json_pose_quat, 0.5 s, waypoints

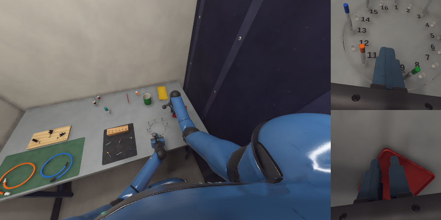R 640 -259 84, 9 -2 -100, 95 31 7, 16. L 491 -67 38, 83 -7 -56, -8 -100 0, 0. Base. Head -17 52. Camera 101 -22 856, 59 -18 -78, -29 -96 0
{"right": {"position": [0.640, -0.259, 0.084], "rotation": [0.042, 0.588, 0.807, 0.016], "gripper": 0.016}, "left": {"position": [0.491, -0.067, 0.038], "rotation": [0.020, 0.883, -0.034, 0.468], "gripper": 0.000}, "base": [0.000, 0.000, 0.000], "head": [-0.298, 0.903]}

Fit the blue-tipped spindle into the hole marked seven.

{"right": {"position": [0.598, -0.148, 0.101], "rotation": [-0.116, 0.680, 0.711, 0.138]}, "left": {"position": [0.490, -0.066, 0.031], "rotation": [0.019, 0.887, -0.036, 0.461]}, "base": [0.000, 0.000, 0.001]}
